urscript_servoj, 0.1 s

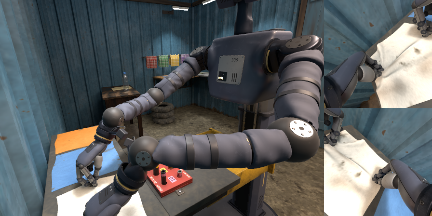R joints 57 8 -56 57 30 -59 34, 705 -37 817, 0 5 -100, 99 15 0, 0, tips 12 47 124, 24 47 125, 6 58 126, -10 40 66, -21 39 59. L joints 57 24 -59 64 43 -55 28, 706 150 815, -1 -6 -100, -99 16 0, 0, tips 14 -45 124, 25 -52 126, 5 -55 123, -10 -42 57, -22 -42 51. Torso joints 681. Base. Camera 729 497 1207, -47 -84 -29, -86 50 -5
servoj([0.9871, 0.1413, -0.9694, 0.9975, 0.5207, -1.0343, 0.5979]) # right
rq_move(255) # right
set_thumb([0.012, 0.047, 0.124]) # right
set_index([0.024, 0.047, 0.125]) # right
set_middle([0.006, 0.058, 0.126]) # right
set_ring([-0.010, 0.040, 0.066]) # right
set_little([-0.021, 0.039, 0.059]) # right
servoj([0.9941, 0.4149, -1.0345, 1.1115, 0.7502, -0.9514, 0.4873]) # left
rq_move(255) # left
set_thumb([0.014, -0.045, 0.124]) # left
set_index([0.025, -0.052, 0.126]) # left
set_middle([0.005, -0.055, 0.123]) # left
set_ring([-0.010, -0.042, 0.057]) # left
set_little([-0.022, -0.042, 0.051]) # left
set_torso([0.681])
set_base([0.000, 0.000, 0.0000])

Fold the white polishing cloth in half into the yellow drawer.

servoj([0.9906, 0.1441, -0.9662, 1.0061, 0.5255, -1.0473, 0.5969]) # right
set_thumb([0.015, 0.046, 0.124]) # right
set_middle([0.006, 0.051, 0.126]) # right
servoj([0.9933, 0.4141, -1.0357, 1.1049, 0.7503, -0.9498, 0.4835]) # left
set_thumb([0.020, -0.077, 0.105]) # left
set_index([0.018, -0.032, 0.117]) # left
set_middle([0.005, -0.043, 0.117]) # left
set_ring([-0.010, -0.043, 0.056]) # left
set_little([-0.021, -0.041, 0.051]) # left
